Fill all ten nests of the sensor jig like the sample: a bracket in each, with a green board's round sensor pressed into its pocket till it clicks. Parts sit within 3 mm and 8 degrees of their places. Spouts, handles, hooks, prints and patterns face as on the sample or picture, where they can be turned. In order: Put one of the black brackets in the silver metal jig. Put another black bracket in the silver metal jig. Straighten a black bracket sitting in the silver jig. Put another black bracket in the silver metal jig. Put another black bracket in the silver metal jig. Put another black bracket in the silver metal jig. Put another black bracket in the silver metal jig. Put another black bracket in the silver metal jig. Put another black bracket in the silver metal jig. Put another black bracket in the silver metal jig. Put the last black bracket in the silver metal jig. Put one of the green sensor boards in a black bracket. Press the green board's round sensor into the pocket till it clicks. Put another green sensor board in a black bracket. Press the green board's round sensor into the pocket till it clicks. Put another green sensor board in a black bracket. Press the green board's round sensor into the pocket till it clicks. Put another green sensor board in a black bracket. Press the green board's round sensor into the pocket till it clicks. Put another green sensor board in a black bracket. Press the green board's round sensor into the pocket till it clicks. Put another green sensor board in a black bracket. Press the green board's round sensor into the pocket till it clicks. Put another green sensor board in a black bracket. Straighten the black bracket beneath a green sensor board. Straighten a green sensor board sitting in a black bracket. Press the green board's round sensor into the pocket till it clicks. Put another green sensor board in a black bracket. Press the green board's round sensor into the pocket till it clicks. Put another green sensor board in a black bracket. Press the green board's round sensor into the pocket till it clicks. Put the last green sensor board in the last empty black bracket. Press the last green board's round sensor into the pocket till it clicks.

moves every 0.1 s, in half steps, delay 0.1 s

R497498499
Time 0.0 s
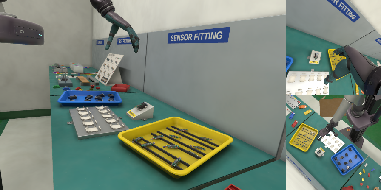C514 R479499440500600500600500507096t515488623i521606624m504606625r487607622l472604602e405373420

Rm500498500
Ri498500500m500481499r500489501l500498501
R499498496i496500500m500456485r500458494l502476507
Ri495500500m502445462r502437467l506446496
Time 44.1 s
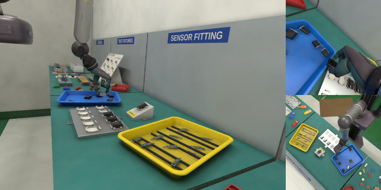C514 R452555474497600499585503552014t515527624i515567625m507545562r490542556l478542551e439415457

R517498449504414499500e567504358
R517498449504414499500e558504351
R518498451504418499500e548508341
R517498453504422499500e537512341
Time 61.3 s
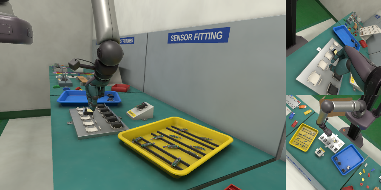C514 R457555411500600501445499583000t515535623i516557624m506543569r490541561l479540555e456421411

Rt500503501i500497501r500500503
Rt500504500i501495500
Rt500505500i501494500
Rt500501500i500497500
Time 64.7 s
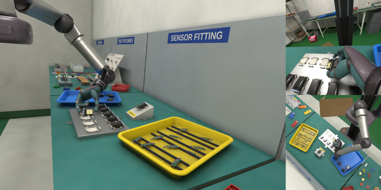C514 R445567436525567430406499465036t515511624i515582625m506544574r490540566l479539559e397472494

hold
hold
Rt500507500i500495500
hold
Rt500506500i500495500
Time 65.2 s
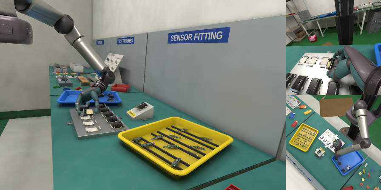C514 R445568436526567430406499465035t515513624i515581625m506544574r490540566l479539559e397473494

Rt500504500i500501500
Rt500503500
Rt500503500
Rt500504500
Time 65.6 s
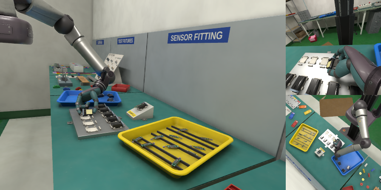C514 R445568436526567430406499465027t515520624i515580626m506544574r490540566l479539559e397473494

Rt500504500
Rt500504500
Rt499499500
Rt500503499i501495499r500500499
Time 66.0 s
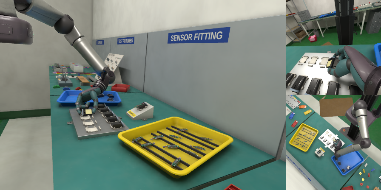C514 R445568436526567430406499465024t515523625i515581626m506544574r490540566l479539559e397473494

Rt500508498i501490499m501500497r500500497l500500498
Rt501511498i501488499l501500497
Rm500500497r500500497
Rt501511498i501490499m500500497r500500497l501501497
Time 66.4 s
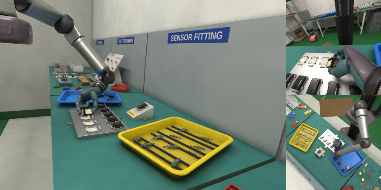C514 R445568436526567430406499465021t515524624i515577625m506544572r490540564l479539558e397473494

Rm500500497r500500497
Rm500500497r500500497l500500498
Rm500500497r500500497l500500498
hold
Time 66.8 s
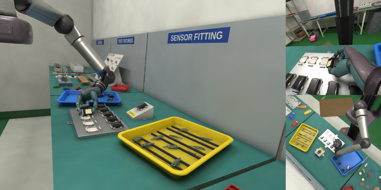C514 R445568436525567430406499465021t516525624i516577625m506544568r490540560l479540555e397473494

Rm500500497r500501497l500501498
hold
Re506492500
Rm500501498r499501499l500501499e523482498
Re533470496
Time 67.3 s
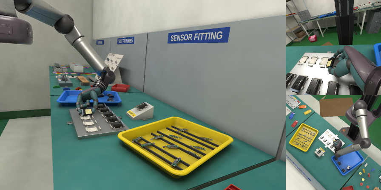C514 R445568436526567430406499465021t516525624i516577625m506544564r490541557l479541552e397473494

R499486496
R500468496r500502499e510460503
R501440491503506490500t500508498i500492499e496442508
R503422486508518480500t500504499i500496499m500500501r500501500
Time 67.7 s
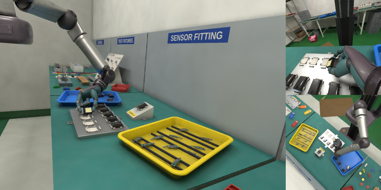C514 R445563436526567431406500465021t516525624i516577625m506545563r490543556l478542551e401465494

R507430478512532464500m500500502r500500502l500500501
R511456472516544451500m500499503r500499502l500499502
R513482465518550444500r500499502
R515494465521554441500t500506499i500495500
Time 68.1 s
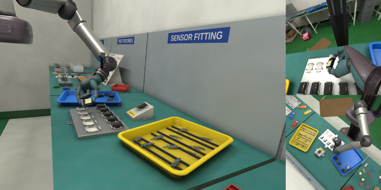C514 R447555433527566430404522483021t515524624i515577625m506544565r490542558l478541553e401455495

R514498463521554441500t500507499i500493500l501500500
R515498465522554439500t500508498i501492499m500501499r500501499l501501499
R514500463522552439500m500501498r500501498l500501498
R514500463522552439500t500505499i501494499
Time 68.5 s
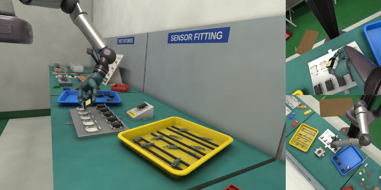C514 R449554427528565430418554517021t515525624i515577625m506545565r490542558l479541553e405448493

R514500463524552438500t500507499i500494499
R513500465524552438500
R513498467523548442500t500505500i500496500m500500501r500500501l501500501
R512498470521544447500t501506499i501495500e560432450
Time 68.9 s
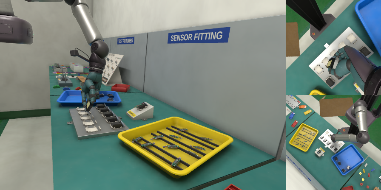C514 R452555421530564429452574547021t515525624i515577625m506545564r490543557l478542551e410439490

R510498471519542453500t501505499
R508498469517540453500m500499501l500499501e514496491
R508498469517540453500t500503499i500495499r500499501e476544526
R510500471519542448500m500499501l500499501e450582549
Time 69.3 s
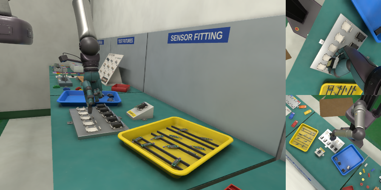C514 R454555416530564429487577563021t515525624i515577625m506544565r490543558l478541553e418430483

R516498468521546443500t500504499m500500501r500499501e443600549
R519498465524548438500t501506499e443610542
R519498465525550435500t501508499i501494500r500501500e442614534
R518498463525550435500i501493500m500501498r500501499l500501499
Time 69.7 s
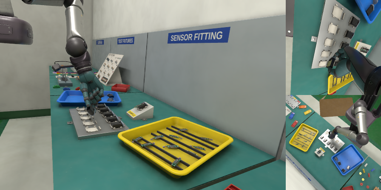C514 R456555410531562428535563569021t515525624i515577625m506544566r490542559l478540553e408450492

R517498464525550435500t501509498i501491499r500501498
R516498462525550435500t501509498i501490499m500501497l500501498
R516498462527550435500t501510497i501489498r499501498
R515506465526548439500
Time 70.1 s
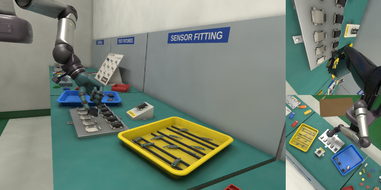C514 R459554405532561428569537562021t515525624i515577625m506545564r490543557l478541552e402462494

R514524469524542444500
R510540475517534455500t500509499i500492499
R504550482511522472500t500510498i500491499e485562488
R500544489t501509498i501492499e507534491
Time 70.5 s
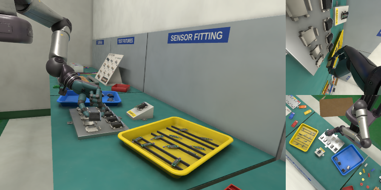C514 R461559401534560428589505546021t515525624i515576625m506545563r489543556l478542551e394477494

R500528494502504495500t501505499i501496500e518512496
Rt501504500m500499502r500499501l501500501
Rt500504500i500496500r500499502l501499502
Rm500499503
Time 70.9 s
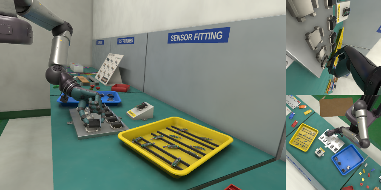C514 R461563400534560427590501543022t515524624i516577626m506545564r490543557l478542552e395481492

Rr500500502
hold
R499502496500496500500e508502497
R495504493502494499500e515506494
R494506489501492497500e523510492
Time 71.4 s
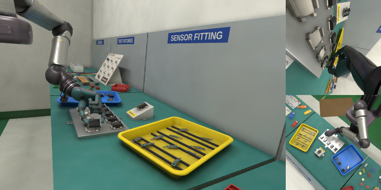C514 R461564400535560428589501545021t515524625i515577626m506544566r490542559l478541553e397481492

R494508489501492497500e526510490
R497510491e524508491
R498512494e527500492
R498512501
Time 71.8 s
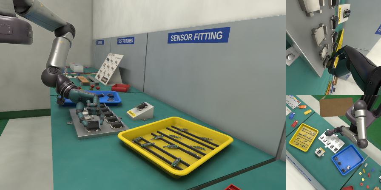C514 R460565399538560429588500548021t515524625i515577626m506544566r490542559l478541553e400483491

R496510506
R494510507
R494510507t500503499i500497499
Rt500501500i500499500
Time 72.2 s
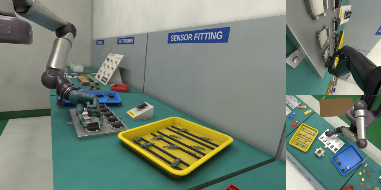C514 R460567400538560430588500548021t514524625i515577626m506544566r490542559l478541553e401482490

Rt500499500i500501500
Rt501497500i501503500
Rt501495500i501505500
Rt500490500i500506500m500500504r500500502l500499502
